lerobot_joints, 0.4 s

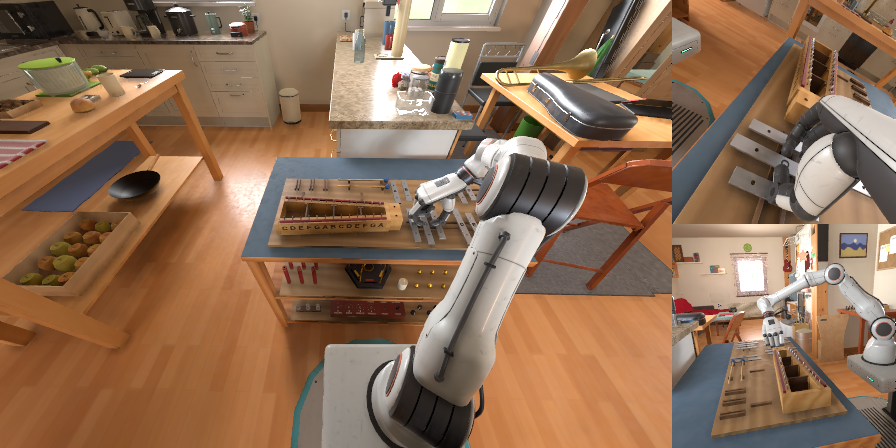R joints 29 35 80 -6 110 -154, 553 -162 750, -16 2 -99, 6 100 1, 4, tips 25 47 154, 26 84 157, 9 61 100, -14 57 89, -30 56 81. Torso joints 284. Base. Head 0 48. Camera 21 155 1349, 67 0 -74, 0 -100 0
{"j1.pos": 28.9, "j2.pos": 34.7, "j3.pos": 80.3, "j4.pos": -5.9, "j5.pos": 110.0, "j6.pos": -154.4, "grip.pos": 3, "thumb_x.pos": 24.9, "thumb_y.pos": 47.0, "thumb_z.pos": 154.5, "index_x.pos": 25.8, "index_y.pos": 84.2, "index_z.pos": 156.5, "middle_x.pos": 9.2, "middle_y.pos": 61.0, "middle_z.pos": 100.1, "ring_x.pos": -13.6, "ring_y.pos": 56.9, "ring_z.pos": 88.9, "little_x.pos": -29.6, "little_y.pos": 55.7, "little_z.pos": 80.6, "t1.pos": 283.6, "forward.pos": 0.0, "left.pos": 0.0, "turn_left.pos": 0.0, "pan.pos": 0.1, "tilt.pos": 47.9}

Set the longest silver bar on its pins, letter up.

{"j1.pos": 28.9, "j2.pos": 34.0, "j3.pos": 79.3, "j4.pos": -7.0, "j5.pos": 112.2, "j6.pos": -154.7, "grip.pos": 0, "thumb_x.pos": 25.9, "thumb_y.pos": 59.0, "thumb_z.pos": 149.5, "index_x.pos": 27.4, "index_y.pos": 73.3, "index_z.pos": 152.0, "middle_x.pos": 9.3, "middle_y.pos": 61.1, "middle_z.pos": 92.8, "ring_x.pos": -14.5, "ring_y.pos": 57.9, "ring_z.pos": 82.1, "little_x.pos": -29.4, "little_y.pos": 57.4, "little_z.pos": 75.0, "t1.pos": 283.7, "forward.pos": -0.1, "left.pos": -0.1, "turn_left.pos": 0.0, "pan.pos": 0.2, "tilt.pos": 48.0}
